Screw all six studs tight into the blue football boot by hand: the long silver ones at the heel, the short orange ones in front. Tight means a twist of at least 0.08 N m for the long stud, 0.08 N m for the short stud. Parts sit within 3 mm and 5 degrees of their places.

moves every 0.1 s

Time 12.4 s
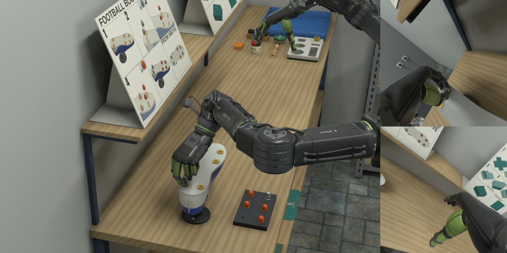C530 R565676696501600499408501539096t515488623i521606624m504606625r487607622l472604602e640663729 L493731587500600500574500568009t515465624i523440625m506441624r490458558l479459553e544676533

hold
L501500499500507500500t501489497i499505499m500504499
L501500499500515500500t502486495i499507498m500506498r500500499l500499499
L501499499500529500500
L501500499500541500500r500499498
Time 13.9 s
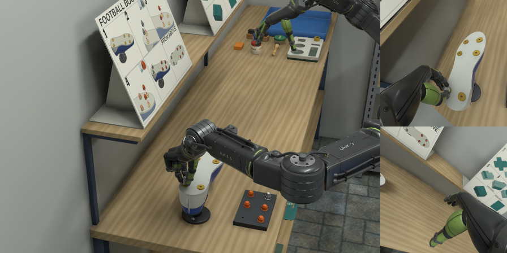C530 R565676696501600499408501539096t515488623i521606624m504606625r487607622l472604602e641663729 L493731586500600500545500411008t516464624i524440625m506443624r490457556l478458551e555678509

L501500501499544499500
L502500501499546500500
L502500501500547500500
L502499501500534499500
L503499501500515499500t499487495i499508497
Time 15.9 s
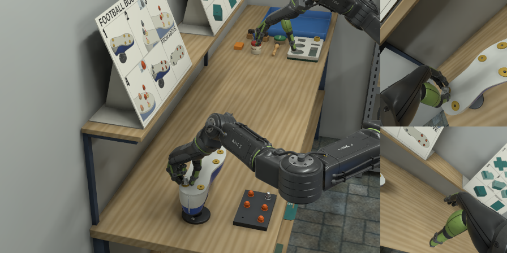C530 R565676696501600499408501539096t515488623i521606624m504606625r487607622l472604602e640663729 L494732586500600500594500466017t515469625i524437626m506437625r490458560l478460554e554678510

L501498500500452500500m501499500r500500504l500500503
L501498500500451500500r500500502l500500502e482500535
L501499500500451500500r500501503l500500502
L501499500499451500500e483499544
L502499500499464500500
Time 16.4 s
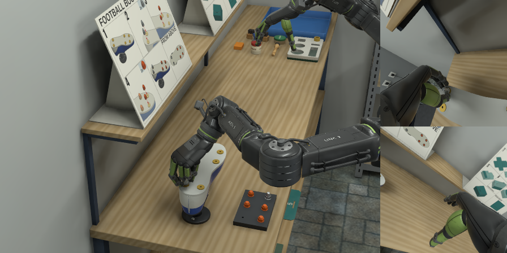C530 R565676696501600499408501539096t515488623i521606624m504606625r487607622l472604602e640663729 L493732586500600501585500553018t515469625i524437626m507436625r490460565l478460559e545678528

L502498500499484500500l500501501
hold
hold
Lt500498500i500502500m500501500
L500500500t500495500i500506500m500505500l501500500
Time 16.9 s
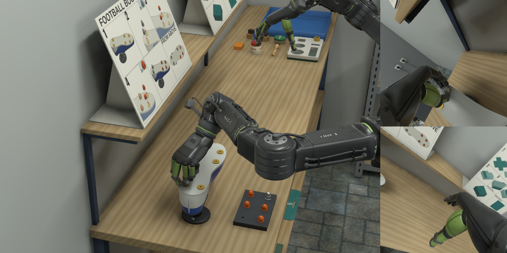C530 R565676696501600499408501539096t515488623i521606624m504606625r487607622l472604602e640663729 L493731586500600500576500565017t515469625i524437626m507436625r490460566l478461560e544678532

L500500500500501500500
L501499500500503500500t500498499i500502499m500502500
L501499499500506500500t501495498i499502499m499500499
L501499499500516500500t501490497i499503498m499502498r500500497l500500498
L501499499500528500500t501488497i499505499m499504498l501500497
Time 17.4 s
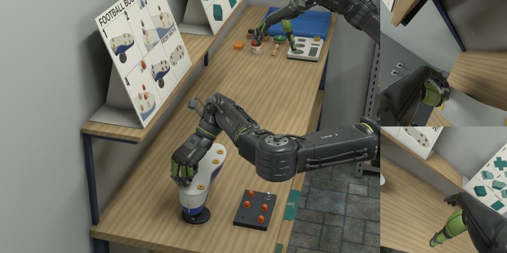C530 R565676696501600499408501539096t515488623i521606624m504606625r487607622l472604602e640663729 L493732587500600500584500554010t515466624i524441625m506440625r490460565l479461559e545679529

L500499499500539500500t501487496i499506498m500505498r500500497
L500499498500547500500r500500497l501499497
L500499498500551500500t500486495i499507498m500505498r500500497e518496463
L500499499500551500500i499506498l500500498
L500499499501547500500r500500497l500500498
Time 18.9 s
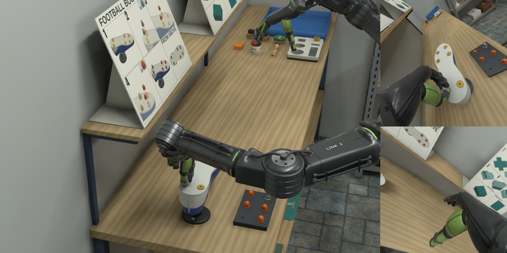C530 R565676696501600499408501539096t515488623i521606624m504606625r487607622l472604602e641663729 L493731586500600500474500404008t515465624i524442625m506441624r490458556l478459551e547684525

hold
hold
L501499501500498500500t500488496i499505498
L501499501500493500500t500495498i499502499m500502499
L501499501500476500500t500501500i500499500m500499500
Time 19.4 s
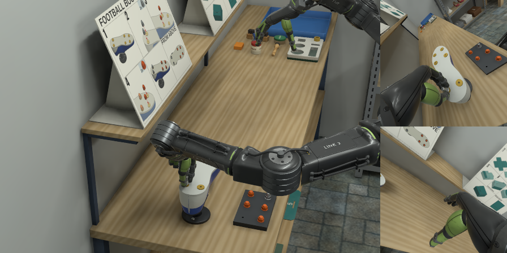C530 R565676696501600499408501539096t515488623i521606624m504606625r487607622l472604602e641663729 L493731586500600500472500404009t515465624i524443625m506440624r490457556l478459551e547684526

L501499501500459500500t500503500i500497500m500497500e517496462
L501499500500454500500t501503500i500496500m500496500
L502499500501456500500i500497500
L501498501501458501500m499500500
L501498501500460501500t500501500i500498500m500501500r500501501l500500501
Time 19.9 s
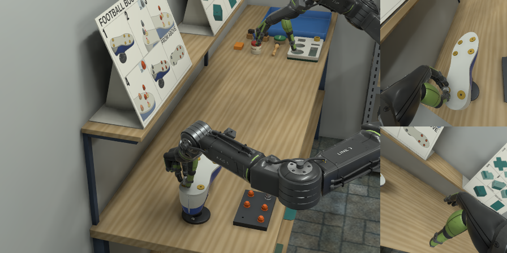C530 R565676696501600499408501539096t515488623i521606624m504606625r487607622l472604602e641663729 L493732586500600500548500412016t515469624i524439625m506437624r490457556l478459551e555682509

L501498501500461500500r500502504l500500503
L501499501501460500500m501500500l500501503e499505502
L501499500501458500500m501499501r500501507l501502506e496511507
L501499499500455500500r500501505
L500498500500451500500r500500504l500500503
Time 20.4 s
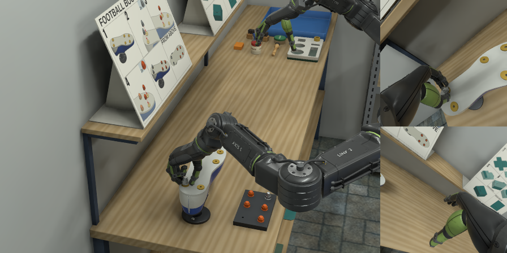C530 R565676696501600499408501539096t515488623i521606624m504606625r487607622l472604602e640663729 L494732586501600500596499471017t515469624i524437625m506437625r490460563l479461557e554683511

L500498501500449501500r500500502l500500502
L501499501499449500500r500500502e481502540
L501499500499462500500
L501499499499483500500l500500501
hold
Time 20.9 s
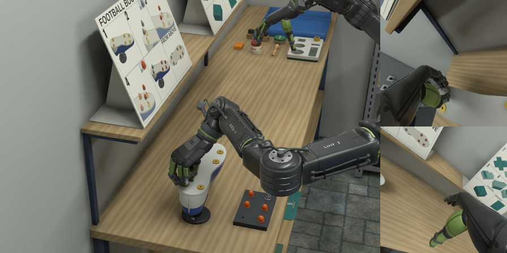C530 R565676696501600499408501539096t515488623i521606624m504606625r487607622l472604602e640663729 L493732587499600501591500542018t515469624i524437625m507437625r490460566l478461559e547685525

L502499498
Lt500499500i500499501m500501500
Lt500496500i500503501m500505500
Li500504500
L501499500500502500500t500496500i500506500m500504500
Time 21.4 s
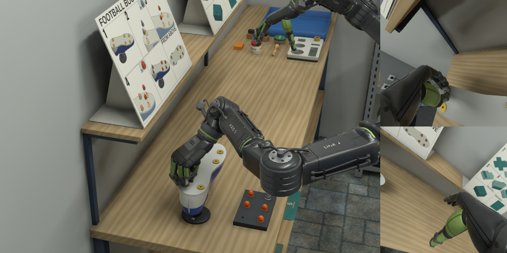C530 R565676696501600499408501539096t515488623i521606624m504606625r487607622l472604602e640663729 L493732586500600500591500542013t515467624i524439626m507440626r490460566l478461559e547685525

L501499500500504500500t500496499i499502499m500502499
L501499500500512500500t501492498i499503499m499504498r500500497l501500498
L501499500500523500500t501491497i499503498e507495482
L501499499500536500500l501500497
L501499499500547499500t500491497i500504499m500505498r500500497l501500497
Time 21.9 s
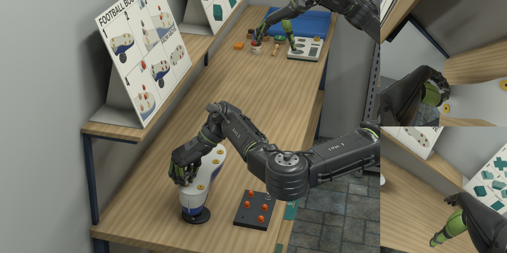C530 R565676696501600499408501539096t515488623i521606624m504606625r487607622l472604602e640663729 L493732587500600500600500508009t516465624i523442625m506441625r490460563l479461557e550683517

L501499499500549500500t499490497
L500499499501545500500t499489497i499505499m500506498r500500497l500500498e511494481
L500499499501542500500t499487496m500507497r500500497l500500498
L501499499501541500500l500500498
L501499500500540500500r500499497l500499498
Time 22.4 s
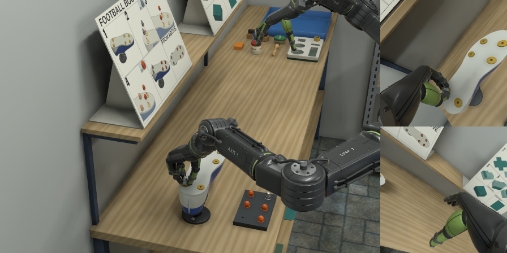C530 R565676696501600499408501539096t515488623i521606624m504606625r487607622l472604602e640663729 L494731586500600500572500430008t516465624i523442625m506441625r490460559l479460554e556682508

L500499500500539500500l500499498
L501499500500540499500
L501499500500541499500
L501500500500545500500t498488496r499499499l500499499
L501500500500550500500
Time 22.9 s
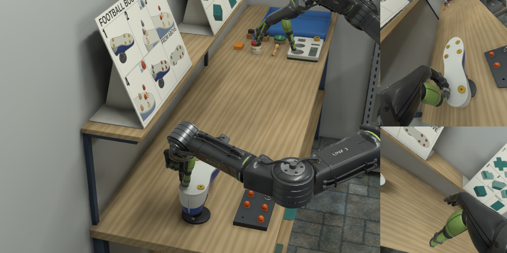C530 R565676696501600499408501539096t515488623i521606624m504606625r487607622l472604602e640663729 L493731586500600500502500400008t516465624i523442625m506441625r490459557l479459552e551685517

L501499501500540499500
L502499501500519499500m500506498r500498499
hold
hold
Lt498488496i500503499m500505498
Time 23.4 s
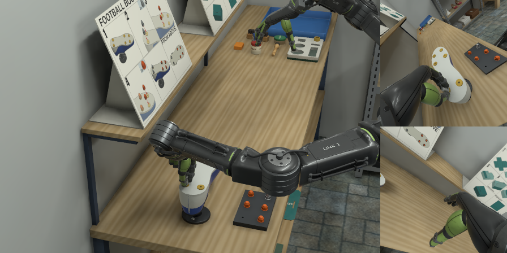C530 R565676696501600499408501539096t515488623i521606624m504606625r487607622l472604602e640663729 L493731586500600500467500406008t515465624i523443625m506441625r490457556l478458551e546686527

L501499501500498500500t499494498i500501499m500503499
L501500501500493500500t501500500i500499500m500499500
L501500500499477500500t500502500i500497500m500498500
L501499500499460500500t500503500i500496501m500496500e516496463
L502499499500454501500i500497500
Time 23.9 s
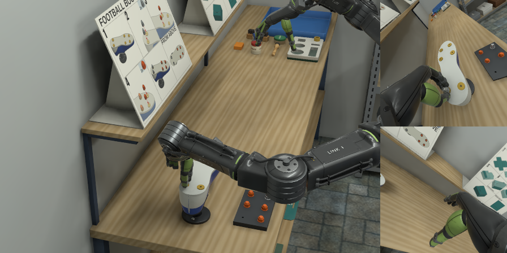C530 R565676696501600499408501539096t515488623i521606624m504606625r487607622l472604602e640663729 L493732586501600499500499400013t515468624i524440625m506439625r490457556l478458551e550685518

L502499499501455501500
L501498500501458501500i500499500r500501501l500501501
L501498501500460500500i500499500r500502503l501502502
L501499501500461500500t500501500i500499500r500502503l501502503
L501499501500460501500i500499500m500499500r500502506l501501505e501508500
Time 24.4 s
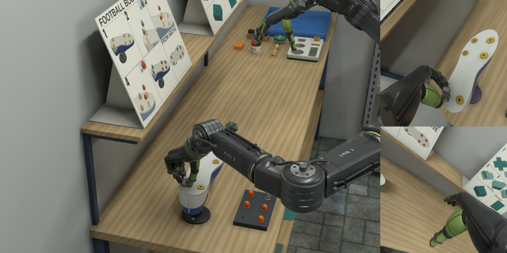C530 R565676696501600499408501539096t515488623i521606624m504606625r487607622l472604602e640663729 L493732586501600499571499430017t515469624i524438625m506437625r490459558l479460553e556682508

L501498500500458501500r500501505
L501499500501454500500i500499500
L500498501500452500500r500500502l500500502
L500499501500451500500r500500502
L501499500499454501500r500500502l500500502
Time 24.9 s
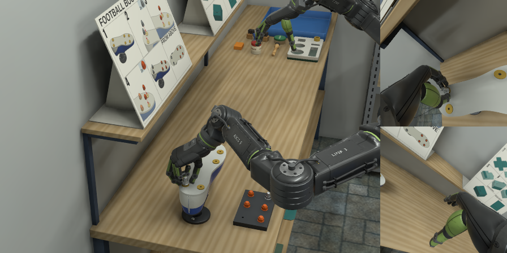C530 R565676696501600499408501539096t515488623i521606624m504606625r487607622l472604602e640663729 L493732587500600501600500507018t515470624i524437625m506436625r490460564l479461558e551686517

L501499499499471500500r500500502
hold
Ll500500501
L502499499
hold
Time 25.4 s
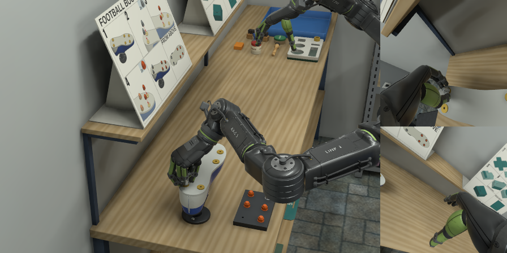C530 R565676696501600499408501539096t515488623i521606624m504606625r487607622l472604602e640663729 L493732586500600500595500532018t515470624i524437625m506436625r490460566l478461559e548687523

hold
L501499501
hold
L501499500
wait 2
Lt500495500i500503500m500505500
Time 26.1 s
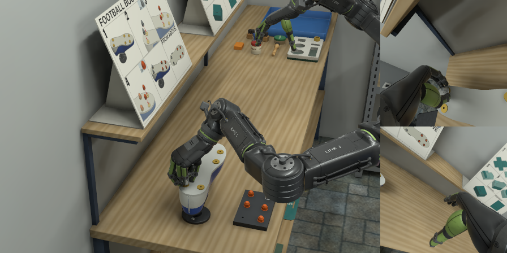C530 R565676696501600499408501539096t515488623i521606624m504606625r487607622l472604602e640663729 L493732587500600500595500532018t515470624i524437625m506436625r490460566l478461560e548687523

L501499500500501500500
L501499499500503500500i500504500m500505500
L501499499500506500500t500499500i500502501m500501500
L501499499500516500500t500495499i500501500m500503499l501500499
L501499499500528500500t501490497i499502499m499505498r500500497l501500497
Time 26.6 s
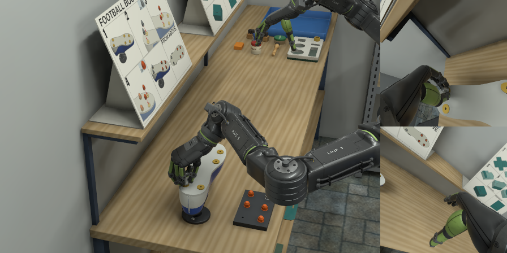C530 R565676696501600499408501539096t515488623i521606624m504606625r487607622l472604602e640663729 L493732587501600500599500514010t516466625i524441625m507440625r490460566l479461559e549687520

L501499499500539500500t501486495i499504498m499507497
L501500499500547500500t500487495r500500497
L501500499501547500500t499487495i500505498m500507497r500500497l500500498e513492477
L500499499501545500500t498487496l500500498
L500499500500543500500r500500497l501499498
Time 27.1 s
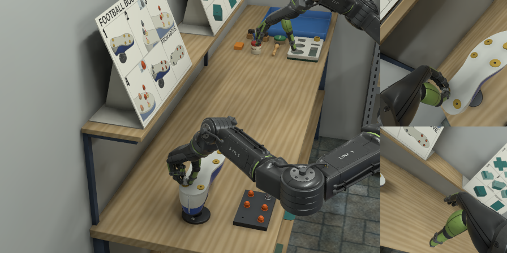C530 R565676696501600499408501539096t515488623i521606624m504606625r487607622l472604602e640663729 L494732586500600499577499436008t517465624i524442624m506441625r490460561l479460555e556685509

L500499500500541500500t497487496i499504499r500500497l501499498
L500500500501541499500
L500500500501543499500i499503499r500499497l500500498
L500500500500545500500
L500500500500547500500l500500498
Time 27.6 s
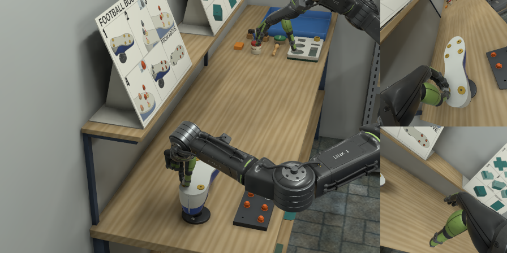C530 R565676696501600499408501539096t515488623i521606624m504606625r487607622l472604602e640663729 L493732586499600499506499400008t517465624i523442624m506441625r491459557l479460552e552687515

L500500500500549499500e479498546
L501499501500535499500t496486495r499499499l500499499
hold
L501499501500503500500
Lr500498499
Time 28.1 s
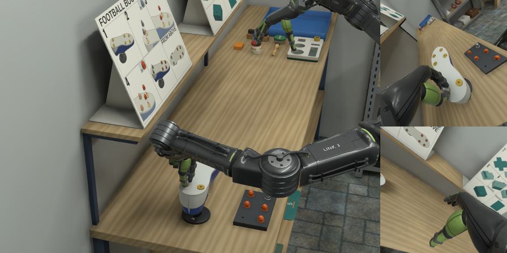C530 R565676696501600499408501539096t515488623i521606624m504606625r487607622l472604602e640663729 L493731586500600500467500406008t517465624i523442624m506441625r490458556l478459551e546687528

hold
Lt497489496i499503499m500506498
L501500502500498499500t498495499i500501500m500502500r500501500
L501500501500494500500t500501500i500499500m500499500
L501500501499479500500t500502500i500497500m500497500
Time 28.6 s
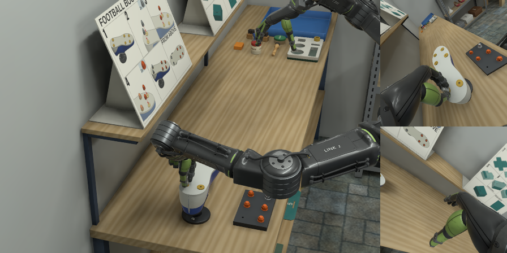C530 R565676696501600499408501539096t515488623i521606624m504606625r487607622l472604602e640663729 L493732586500600500474500403010t517467625i523442624m506441625r490458556l478459551e547687526

L501500501499461500500t500503500i500496500m500496500
L502499500500454500500
L502499499501455500500i500499500
L502498500501457501500i500501500e512491478
L502498501500458501500t499501500i500500501r500501502l500500502
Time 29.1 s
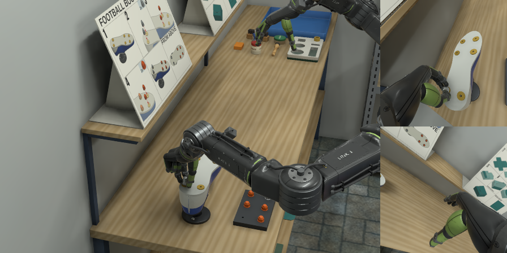C530 R565676696501600499408501539096t515488623i521606624m504606625r487607622l472604602e641663729 L493732586500600499553500415016t517469625i523439624m506437625r490458556l478459551e555685510

L501498501500459500500i500499501m500499500r500502506l500501503
L501499501501458500500i500498501r500501505l501502504
L501499501501457501500l500502505
L501499501500455500500r500500502l500500503
L500499500500452500500t499500500i500499500r500500502l500500503
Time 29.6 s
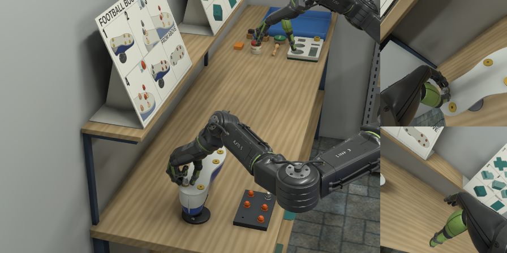C530 R565676696501600499408501539096t515488623i521606624m504606625r487607622l472604602e640663729 L494732587501600500598500481018t516470625i523437626m506436625r490460562l478460557e554685511

L500498500500450500500r500500502
L501498500499449500500r500500502
L501499500499462500500r500500502l500500501
L501499500499483500500r500500502l500500501
Lr500500502
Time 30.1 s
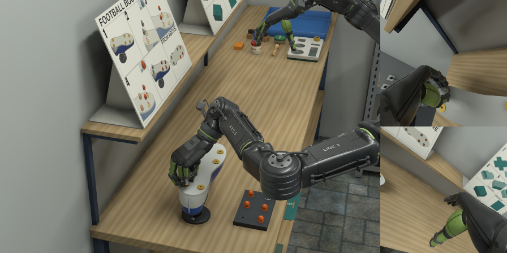C530 R565676696501600499408501539096t515488623i521606624m504606625r487607622l472604602e640663729 L493732587500600500591500542018t515470625i523437626m506436625r490460565l478461559e547687526

hold
hold
hold
Lt500494500i500505500m500505500
L501499500500501500500
L501499500500502500500i500505500m500505500
